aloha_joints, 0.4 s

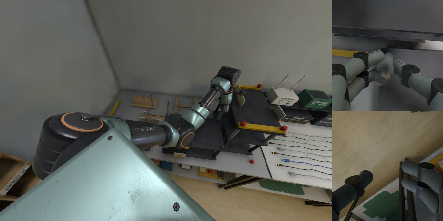R joints -40 12 130 0 -85 -70, 227 -303 882, 9 -15 -98, 21 97 -12, 36, tips 0 -27 145, 12 26 147, -12 26 147. L joints 46 -15 71 0 -104 42, 657 72 1108, 21 -21 -95, -83 -55 -6, 8, tips 0 13 144, 12 -12 146, -12 -13 146. Torso joints 856. Base. Head 40 50. Camera 112 48 1613, 49 41 -77, 64 -77 0
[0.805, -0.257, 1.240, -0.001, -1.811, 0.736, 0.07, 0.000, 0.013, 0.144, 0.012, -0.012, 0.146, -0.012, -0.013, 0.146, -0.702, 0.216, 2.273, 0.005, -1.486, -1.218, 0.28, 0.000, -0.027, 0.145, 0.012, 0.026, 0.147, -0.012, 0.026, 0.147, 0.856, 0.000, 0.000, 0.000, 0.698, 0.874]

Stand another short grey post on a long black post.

[0.781, -0.254, 1.224, -0.002, -1.770, 0.728, 0.00, 0.000, -0.002, 0.137, 0.012, -0.001, 0.141, -0.012, 0.001, 0.140, -0.703, 0.216, 2.273, 0.005, -1.485, -1.218, 0.29, 0.000, -0.027, 0.145, 0.012, 0.026, 0.147, -0.012, 0.026, 0.147, 0.856, 0.000, 0.000, 0.000, 0.697, 0.874]
